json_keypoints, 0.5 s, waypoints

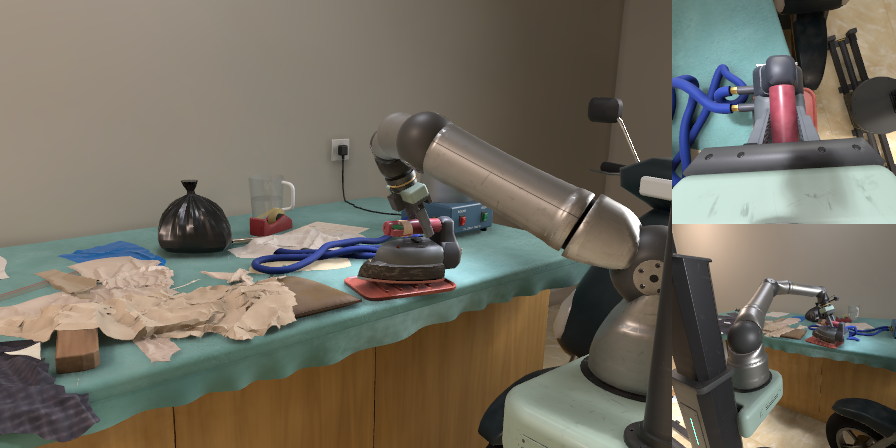R 658 -167 131, -10 -43 -90, -97 22 1, 34. Base. Camera -357 839 470, 78 -58 -22, -59 -80 1
{"arm": {"points": [671.0, -115.3, 239.0, 685.0, -172.9, 131.2, 632.0, -160.8, 131.5]}, "base": [0.0, 0.0, 0.000]}

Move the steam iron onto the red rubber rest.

{"arm": {"points": [673.4, -113.5, 233.7, 672.0, -167.6, 126.0, 651.2, -162.8, 126.0]}}
